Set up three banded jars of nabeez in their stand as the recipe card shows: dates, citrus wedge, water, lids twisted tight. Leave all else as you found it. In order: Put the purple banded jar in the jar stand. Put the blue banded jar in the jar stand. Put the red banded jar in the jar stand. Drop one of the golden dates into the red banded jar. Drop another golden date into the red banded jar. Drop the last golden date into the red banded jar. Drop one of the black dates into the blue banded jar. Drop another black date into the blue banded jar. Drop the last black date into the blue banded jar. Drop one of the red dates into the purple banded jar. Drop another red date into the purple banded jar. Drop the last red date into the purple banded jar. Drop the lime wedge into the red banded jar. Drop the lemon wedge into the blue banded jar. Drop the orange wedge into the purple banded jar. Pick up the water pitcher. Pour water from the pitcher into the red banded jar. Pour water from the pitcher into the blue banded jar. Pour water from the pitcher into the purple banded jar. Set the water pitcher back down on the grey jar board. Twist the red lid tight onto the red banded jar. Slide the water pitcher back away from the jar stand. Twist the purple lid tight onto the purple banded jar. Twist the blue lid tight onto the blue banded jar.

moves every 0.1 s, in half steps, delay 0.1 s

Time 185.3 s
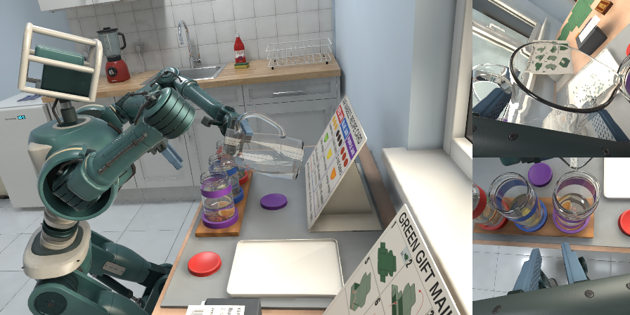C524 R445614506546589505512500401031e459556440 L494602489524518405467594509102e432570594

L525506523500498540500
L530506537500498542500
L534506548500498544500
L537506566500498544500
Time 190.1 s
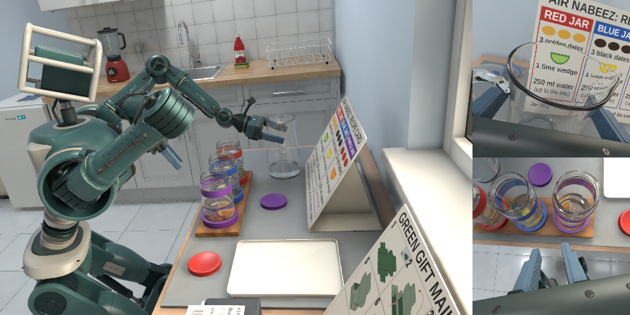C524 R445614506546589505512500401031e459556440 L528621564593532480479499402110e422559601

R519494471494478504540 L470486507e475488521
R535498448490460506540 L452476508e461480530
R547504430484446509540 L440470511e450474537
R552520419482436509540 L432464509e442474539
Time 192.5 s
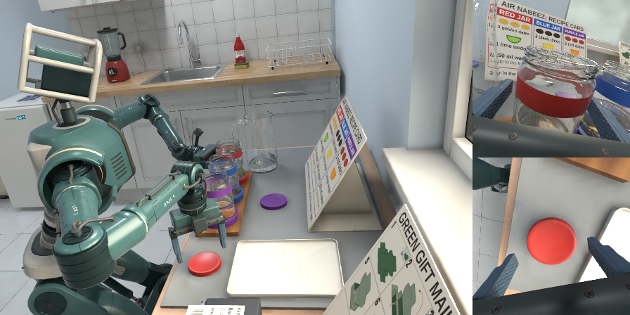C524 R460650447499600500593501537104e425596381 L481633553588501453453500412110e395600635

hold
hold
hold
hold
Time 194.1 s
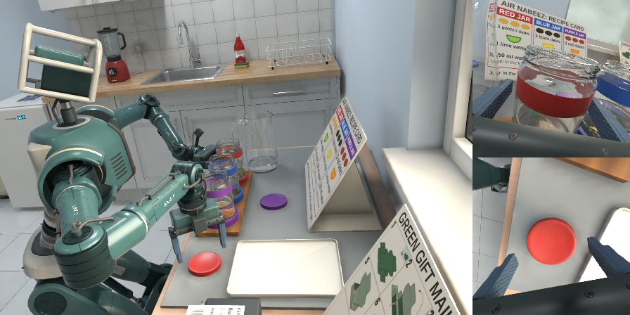C524 R460650447499600500593501537104e425596381 L482634553588501453453500412110e395600635

hold
hold
hold
hold
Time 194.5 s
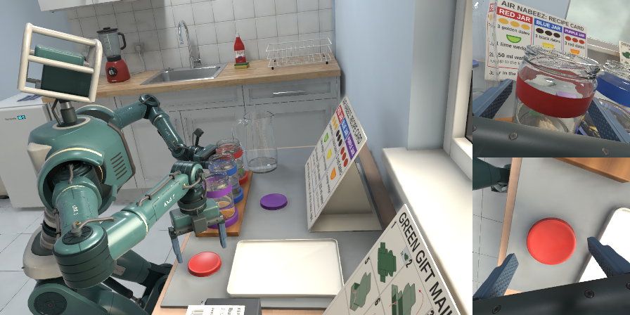C524 R460650447499600500593501537104e425596381 L482634553588501453453500412110e395600635

hold
hold
hold
hold
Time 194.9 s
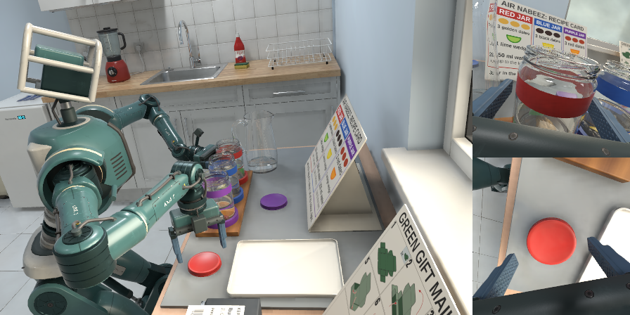C524 R460650447499600500593501537104e425596381 L482634553588501453453500412110e395600635

hold
hold
hold
hold
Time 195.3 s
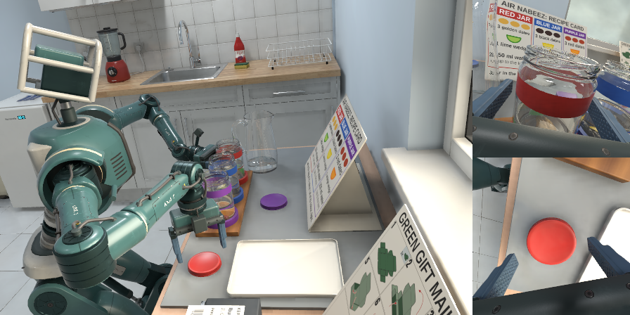C524 R460650447499600500593501537104e425596381 L482634553588501453453500412110e395600635

hold
hold
hold
hold
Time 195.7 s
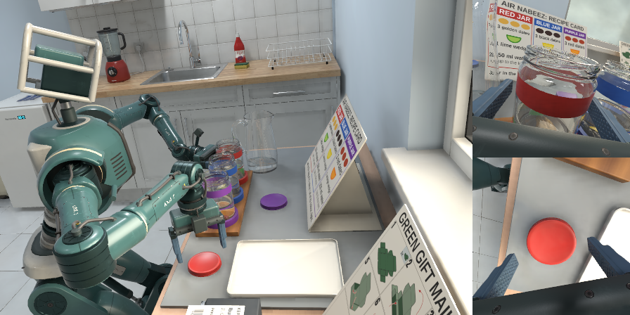C524 R460650447499600500593501537104e425596381 L482634553588501453453500412110e395600635

hold
hold
hold
hold
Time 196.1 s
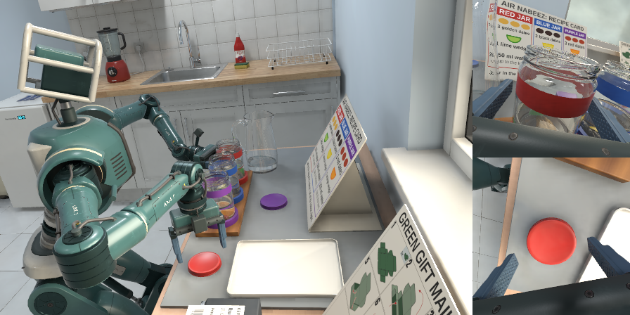C524 R460650447499600500593501537104e425596381 L482634553588501453453500412110e395600635

hold
hold
hold
hold
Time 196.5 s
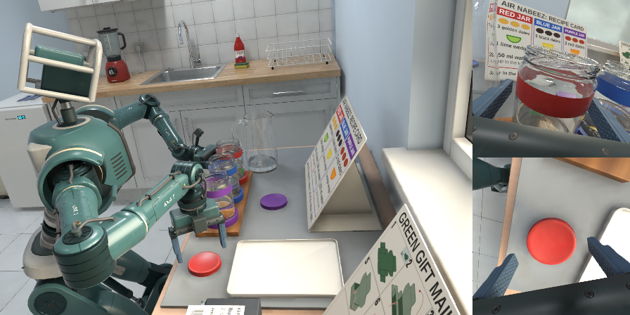C524 R460650447499600500593501537104e425596381 L482634553588501453453500412110e395600635

hold
hold
hold
hold
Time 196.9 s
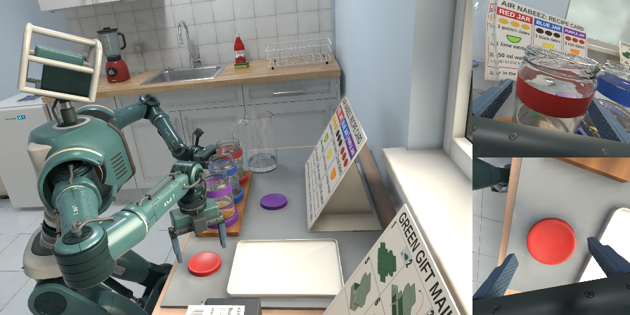C524 R460650447499600500593501537104e425596381 L482634553588501453453500412110e395600635

hold
hold
hold
hold
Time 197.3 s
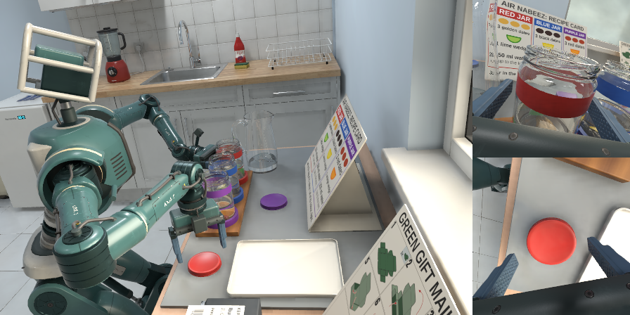C524 R460650447499600500593501537104e425596381 L482634553588501453453500412110e395600635

hold
hold
hold
hold
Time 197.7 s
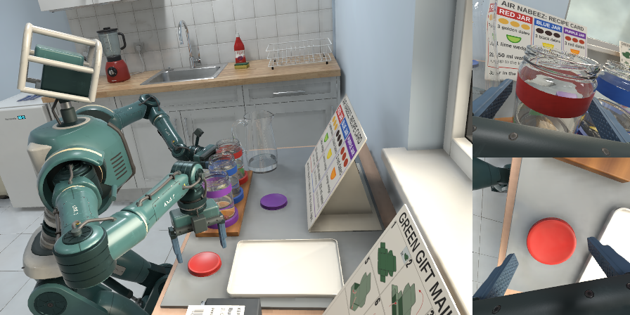C524 R460650447499600500593501537104e425596381 L482634553588501453453500412110e395600635

hold
hold
hold
hold
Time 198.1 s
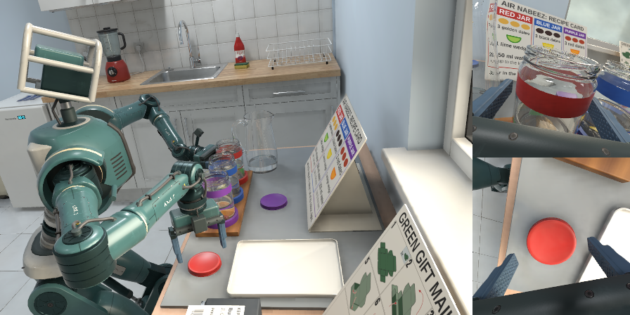C524 R460650447499600500593501537104e425596381 L482634553588501453453500412110e395600635

hold
hold
hold
hold
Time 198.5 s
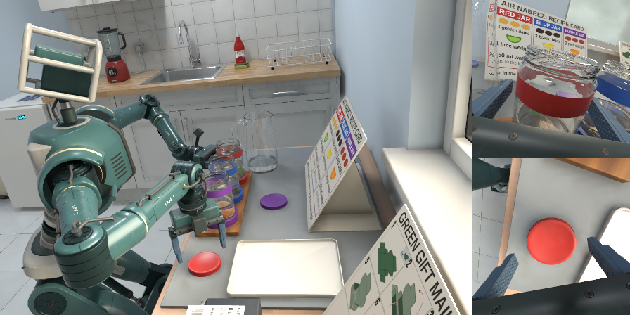C524 R460650447499600500593501537104e425596381 L482634553588501453453500412110e395600635

hold
R500518498 L500500502
R502536498
R502542498500498500500
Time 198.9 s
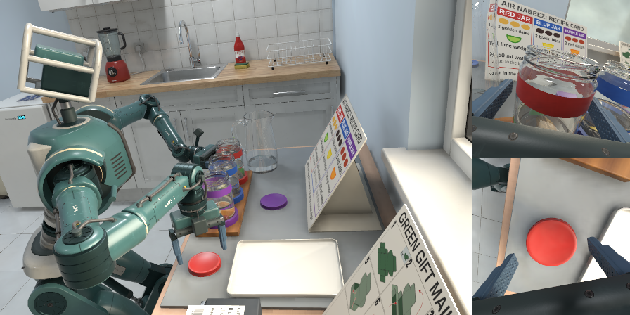C524 R460653447499600500593501537104e425596381 L482634553588501453453500412110e395600635

R502538498
R500524498
hold
hold
